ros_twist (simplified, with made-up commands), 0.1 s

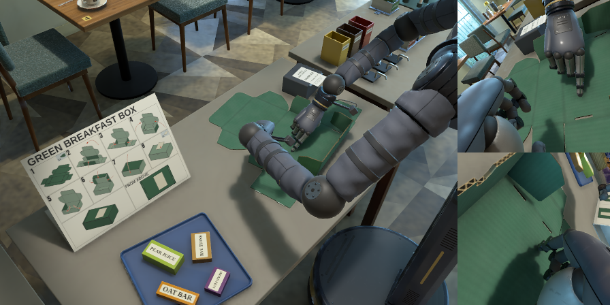R 439 -16 12, 27 -1 -96, 1 100 -1, 74, tips 15 -14 122, 15 108 123, 6 44 75, -9 40 66, -21 39 60. L 484 151 94, 0 -22 -98, -33 92 -20, 26, tips 16 -19 107, 16 -75 107, 6 -44 74, -10 -40 66, -21 -39 60. Base. Camera 39 1020 1071, 39 -57 -72, -82 -57 0

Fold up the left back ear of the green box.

right_twist: {linear: {x: 0.000, y: 0.000, z: 0.000}, angular: {x: 0.00, y: 0.00, z: 0.00}}
right_gripper: {position: 0.059}
right_thumb: {thumb_x: 0.000, thumb_y: 0.000, thumb_z: 0.000}
right_index: {index_x: 0.000, index_y: 0.000, index_z: 0.000}
right_middle: {middle_x: 0.000, middle_y: 0.000, middle_z: 0.000}
right_ring: {ring_x: 0.000, ring_y: 0.000, ring_z: 0.000}
right_little: {little_x: 0.000, little_y: 0.000, little_z: 0.000}
left_twist: {linear: {x: 0.030, y: 0.014, z: -0.019}, angular: {x: 0.15, y: -0.10, z: -0.67}}
left_gripper: {position: 0.026}
left_thumb: {thumb_x: 0.000, thumb_y: 0.000, thumb_z: 0.000}
left_index: {index_x: 0.000, index_y: 0.000, index_z: 0.000}
left_middle: {middle_x: 0.000, middle_y: 0.000, middle_z: 0.000}
left_ring: {ring_x: 0.000, ring_y: 0.000, ring_z: 0.000}
left_little: {little_x: 0.000, little_y: 0.000, little_z: 0.000}
cmd_vel: {linear: {x: 0.000, y: 0.000}, angular: {z: 0.00}}
